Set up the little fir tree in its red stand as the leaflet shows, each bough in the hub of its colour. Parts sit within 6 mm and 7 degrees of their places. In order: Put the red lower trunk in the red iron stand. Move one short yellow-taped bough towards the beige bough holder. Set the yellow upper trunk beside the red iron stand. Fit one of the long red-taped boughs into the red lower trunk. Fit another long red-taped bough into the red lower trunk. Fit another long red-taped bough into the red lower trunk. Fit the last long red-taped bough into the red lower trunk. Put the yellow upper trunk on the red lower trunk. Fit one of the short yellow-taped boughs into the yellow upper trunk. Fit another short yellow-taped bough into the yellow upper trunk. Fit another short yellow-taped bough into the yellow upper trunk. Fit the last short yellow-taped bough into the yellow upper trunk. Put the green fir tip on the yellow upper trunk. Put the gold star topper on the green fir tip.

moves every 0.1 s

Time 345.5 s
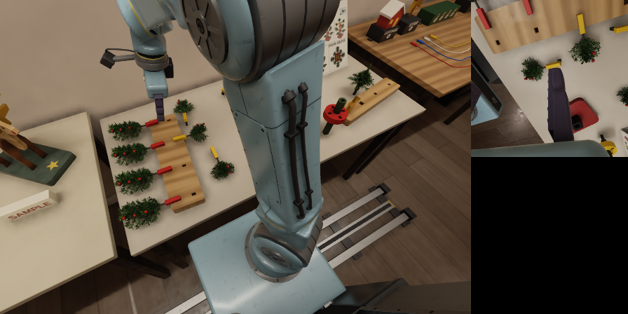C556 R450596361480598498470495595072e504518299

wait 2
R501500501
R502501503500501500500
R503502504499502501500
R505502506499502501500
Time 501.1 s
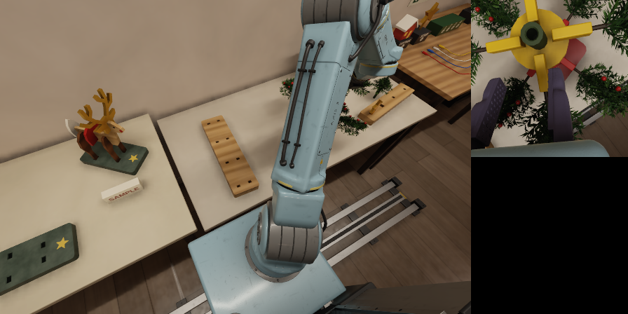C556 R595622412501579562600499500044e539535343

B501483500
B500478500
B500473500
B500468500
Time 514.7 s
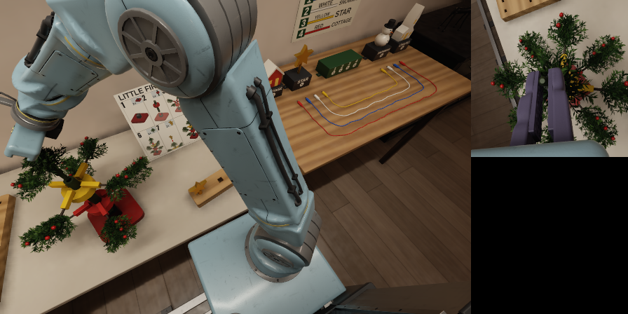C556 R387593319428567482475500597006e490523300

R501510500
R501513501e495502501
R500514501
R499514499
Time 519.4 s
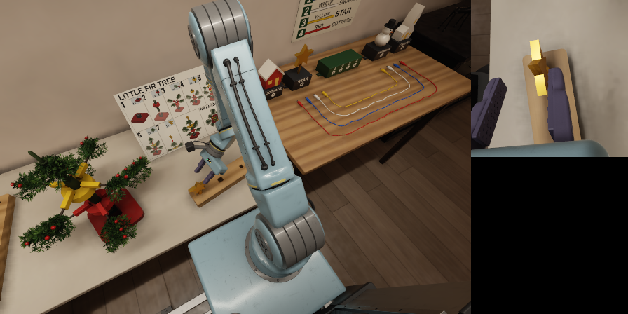C556 R467666344441569458441500581044e493551352

R498505498
R497512495
R495520493
R495524491e486522511
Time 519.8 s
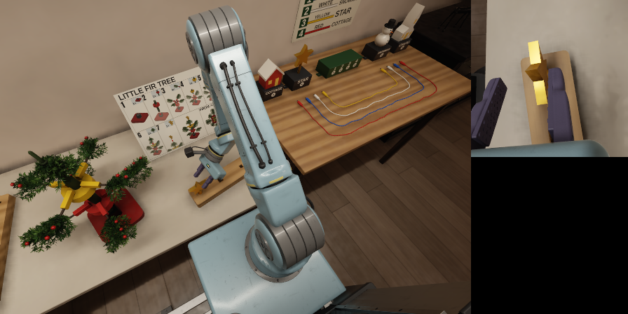C556 R465673342441569458441500581044e491556355

R495523490e476524506
R496521491499500500500e457526494
R497515493500500500500e456522487
R498508495e472514489
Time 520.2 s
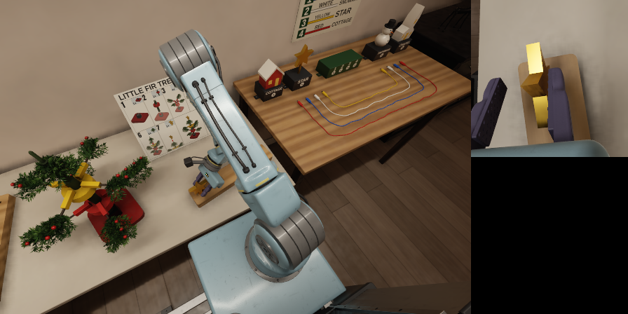C556 R464680339441569457441500581044e476566354

R500503498e488506495
Re496502499
hold
hold
R500500499500500500460
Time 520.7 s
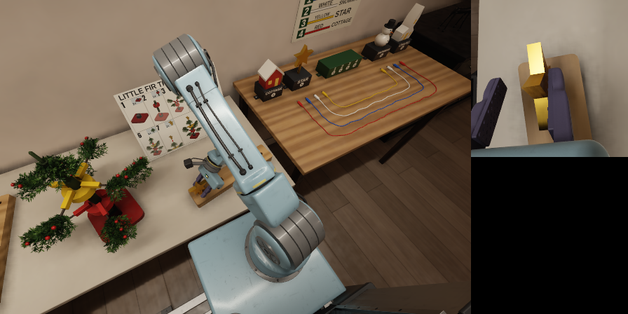C556 R463681338441569458442500581044e473568353

R500500499500500500460
R500500500500500500460
R500500500500500500464
hold
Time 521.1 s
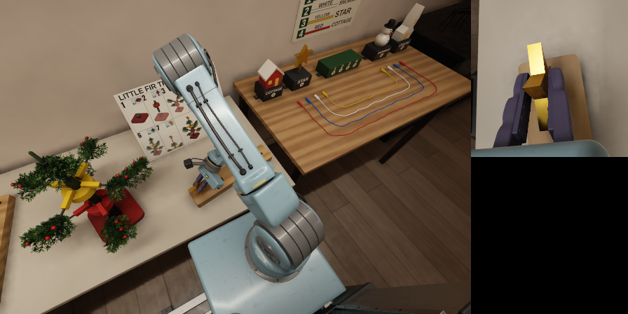C556 R463681338441569458442500581017e473568353

hold
hold
R500497500
R500494500
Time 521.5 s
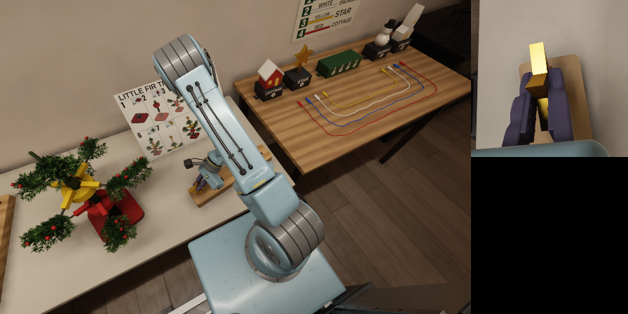C556 R463681338441569458442500581011e473567352

R500487500
R500480500
R498472500
R494465499
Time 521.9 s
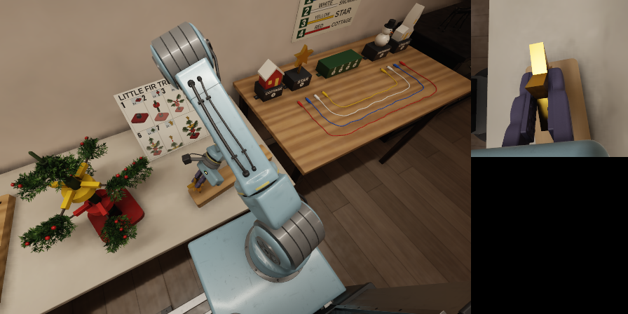C556 R463674338441569458442500581011e476559348

R487460496
R479457493500499500500
R472455491500498500500e508462458
R469454490500498500500e509465457
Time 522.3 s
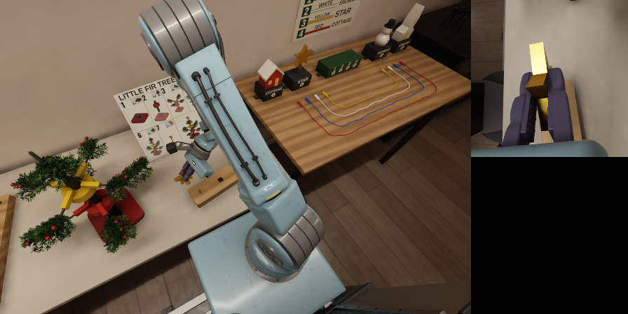C556 R455654335442569457440500580011e480541332

R469455490500498501500e513469461
R468455490500498501500
R467455490
R467456489500498500500
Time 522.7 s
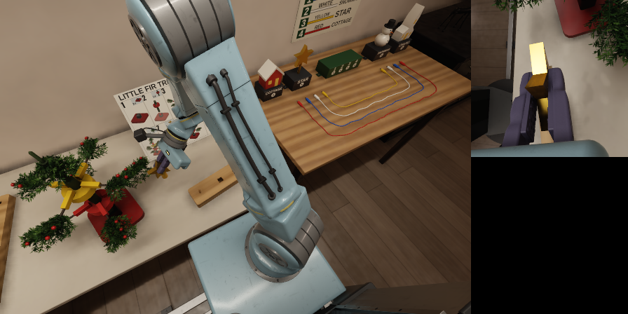C556 R441634331443569455438500579011e486529316

R467457489
R466457489500498500500
R466457489500498501500
R465457488499498501500
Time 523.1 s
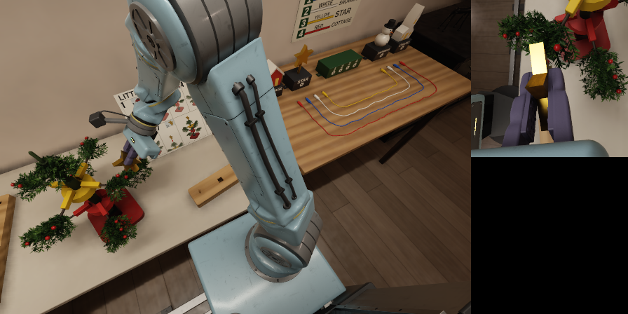C556 R427616326445570454436500577011e492523306

R464458488
R464458488500498500500
R464460488
R464460488500498501500
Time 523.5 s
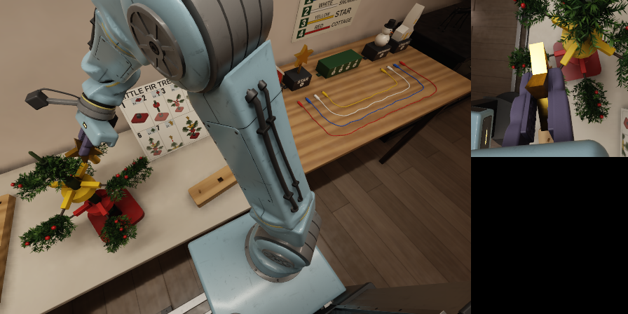C556 R411597321446570452434500575011e492522301

R464462488500498501500
R465465489500498500500
R471471490500498500500
R481482494
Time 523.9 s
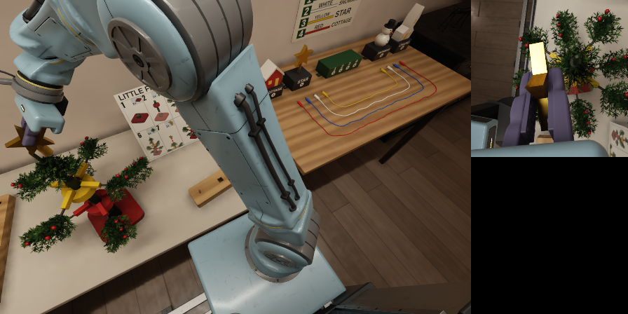C556 R397582317448570451431500573011e488523300

R490490497
hold
hold
hold
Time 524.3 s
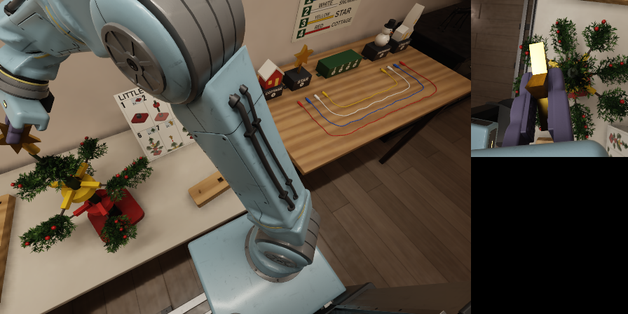C556 R394580316448569451431500573011e487524299

R494502503500499500500
R487504505e486508502
R482507506500499501500
R481508505
